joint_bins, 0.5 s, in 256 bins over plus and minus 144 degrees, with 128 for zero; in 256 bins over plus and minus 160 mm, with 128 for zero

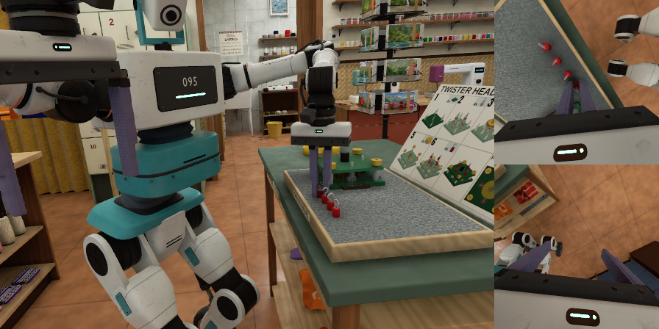R joints -3 110 25 116 -63 100 -147, 330 -386 218, 0 0 -100, 0 -100 0, 128. L joints 104 32 -106 105 -81 78 -6, 431 115 49, 0 0 -100, -98 -21 0, 14. Torso joints 262. Base. Camera 707 -564 333, -56 78 -28, 82 57 -6

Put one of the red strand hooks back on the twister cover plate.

128 128 128 128 128 128 128 255 134 131 131 128 134 134 125 1 128 128 128 128
